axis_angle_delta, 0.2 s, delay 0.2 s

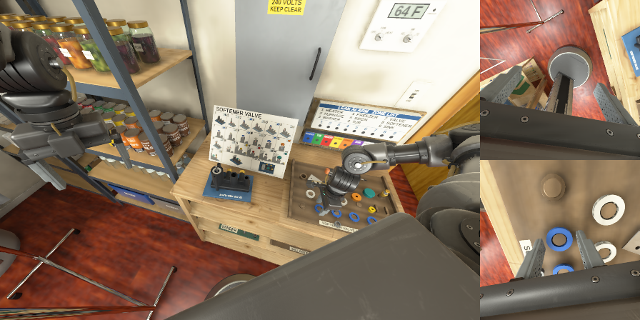R 298 -462 873, 0 0 -100, 88 -48 0, 48. L 435 196 1245, -9 11 -99, 25 -96 -13, 110. Head -20 48. Camera 124 -28 1524, 63 -23 -74, -34 -94 0

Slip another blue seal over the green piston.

right position: -0.1 0.0 -0.4; rotation: 0.39 -0.87 0.31 0.1
left position: 0.0 0.0 0.0
